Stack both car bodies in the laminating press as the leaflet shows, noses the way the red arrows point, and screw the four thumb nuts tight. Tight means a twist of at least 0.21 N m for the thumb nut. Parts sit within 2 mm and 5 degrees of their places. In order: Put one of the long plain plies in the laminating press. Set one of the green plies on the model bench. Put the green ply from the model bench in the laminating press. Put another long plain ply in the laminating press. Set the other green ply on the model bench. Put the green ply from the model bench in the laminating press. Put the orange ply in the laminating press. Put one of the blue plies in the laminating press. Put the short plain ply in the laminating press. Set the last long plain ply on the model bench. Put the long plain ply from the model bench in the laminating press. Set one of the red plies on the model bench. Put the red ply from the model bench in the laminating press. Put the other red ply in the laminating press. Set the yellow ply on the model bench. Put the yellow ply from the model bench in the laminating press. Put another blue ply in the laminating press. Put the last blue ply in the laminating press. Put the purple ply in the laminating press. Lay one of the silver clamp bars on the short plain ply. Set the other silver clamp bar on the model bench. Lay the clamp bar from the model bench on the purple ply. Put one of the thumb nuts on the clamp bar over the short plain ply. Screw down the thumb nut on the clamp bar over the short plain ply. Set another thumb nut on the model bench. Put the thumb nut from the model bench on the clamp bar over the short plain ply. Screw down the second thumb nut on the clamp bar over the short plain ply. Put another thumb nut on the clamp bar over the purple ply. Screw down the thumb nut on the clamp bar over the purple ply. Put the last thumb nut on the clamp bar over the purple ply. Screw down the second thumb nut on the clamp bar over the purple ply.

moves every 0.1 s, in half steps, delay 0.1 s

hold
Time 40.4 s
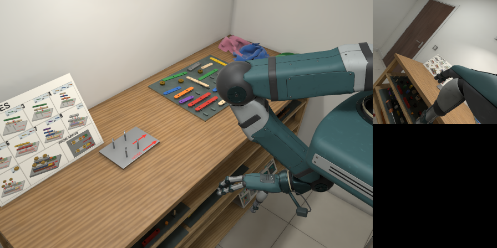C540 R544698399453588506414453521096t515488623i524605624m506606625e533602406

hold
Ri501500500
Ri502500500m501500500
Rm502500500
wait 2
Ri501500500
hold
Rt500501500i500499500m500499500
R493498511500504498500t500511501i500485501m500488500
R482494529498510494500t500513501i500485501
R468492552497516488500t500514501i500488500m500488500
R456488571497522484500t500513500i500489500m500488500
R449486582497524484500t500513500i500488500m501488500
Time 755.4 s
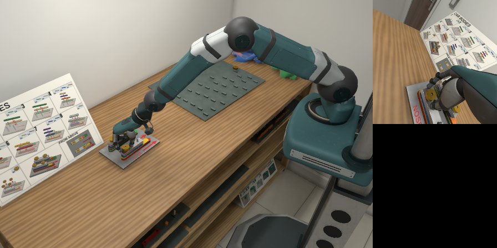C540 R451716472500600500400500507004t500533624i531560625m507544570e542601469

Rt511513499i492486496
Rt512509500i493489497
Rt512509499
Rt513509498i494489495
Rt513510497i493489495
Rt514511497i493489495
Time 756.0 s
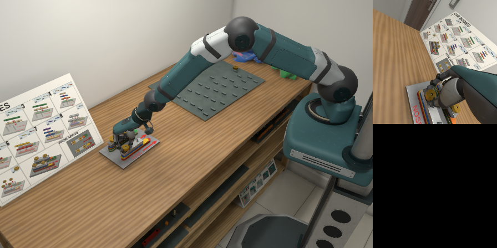C540 R451716472500600500400500507004t504532625i527560626m507544570e542601469

Rt514512496i493489495
Rt514513496i494488495
Rt514513496
hold
Rt510498500i497502500
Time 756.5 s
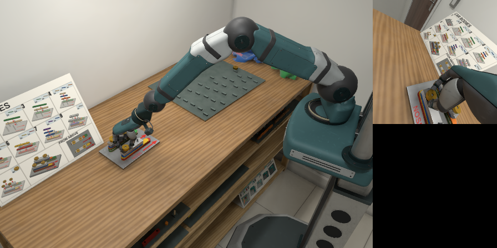C540 R450716471500600500400500507009t507529624i517563625m507544570e542601468

Rt510495500i498505500
Rt507496500i498505500
Rt497498500i504502500
Rt488502500i511498500
Rt484506500i515494500
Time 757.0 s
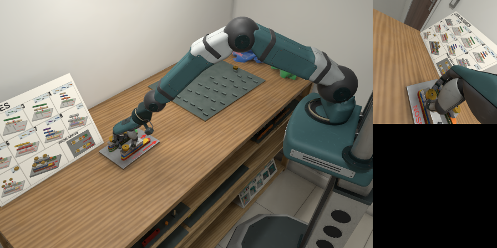C540 R451716472500600500400500507017t513524624i518569625m507544570e542601469

Rt488509500i512492500
Rt497510500i504491499
Rt506512499i496489497
Rt510514498i492486495
Rt512509499i493489496
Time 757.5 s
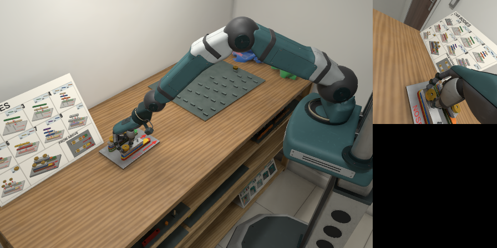C540 R451716472500600500400500507003t501534625i531559625m507544570e542601469

Rt512508499
Rt513508499i494489496
Rt513509498i493489496
Rt514510497i493489495
Rt515511496i493489495
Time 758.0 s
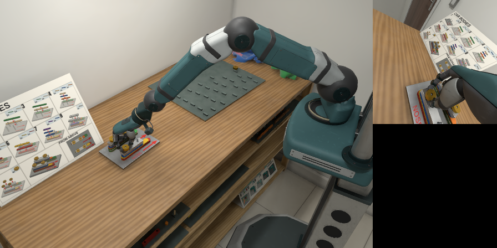C540 R450716472500600500400500507006t505532624i524561625m507544570e542601469

Rt514513496i494488495
Rt513514496
Rt513514496
Rt510499500i497502500
Rt510496500i497505500
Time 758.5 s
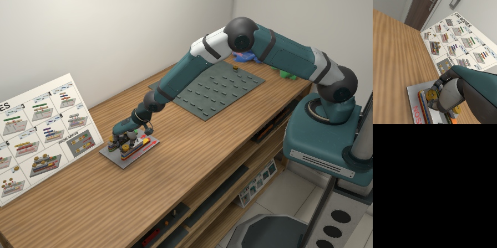C540 R450716471500600500400500507011t509528624i517564625m507544570e542601468

Rt508496500i497505500
Rt500498500i502502500
Rt491500500i509500500
Rt485504500i514496500
Rt485508500i514493500
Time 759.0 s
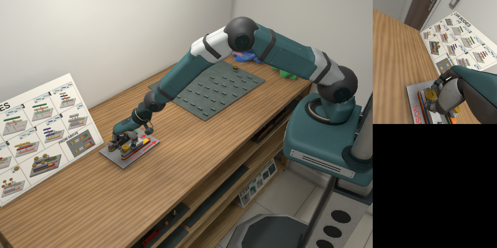C540 R451716472500600500400500507015t507525625i524567625m507544570e542601469

Rt492509500i507492499
Rt502511499i498489498
Rt510514498i493487496
Rt511513498i492486496
Rt513508500i494489497
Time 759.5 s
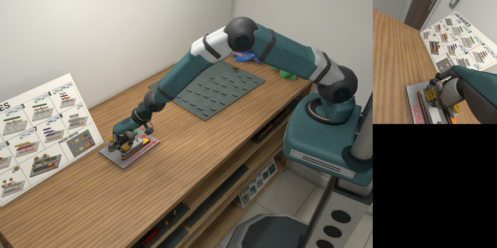C540 R450716472500600500400500507001t501535624i529560625m507544570e542601469

Rt513508499i494489496
Rt513509498i493489495
Rt514510497i493489495
Rt515510497i494489495
Rt516511496i495488495
